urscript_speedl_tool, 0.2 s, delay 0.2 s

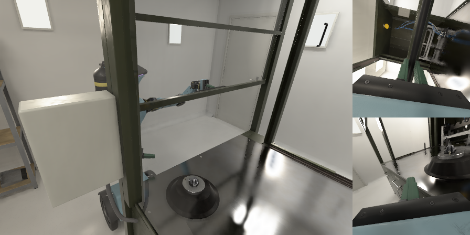R -125 742 975, 100 6 4, 4 -1 -100, 0. L 277 327 1240, 47 -10 -88, 6 99 -8, 16. Camera 841, 2 42 91, 100 -4 0

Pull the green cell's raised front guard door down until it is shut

speedl(in_tool([0.000, 0.000, 0.000, 0.00, 0.00, 0.00]), a=5) # right
rq_move(255) # right
speedl(in_tool([0.002, 0.250, 0.007, -0.34, 0.01, -0.08]), a=5) # left
rq_move(255) # left
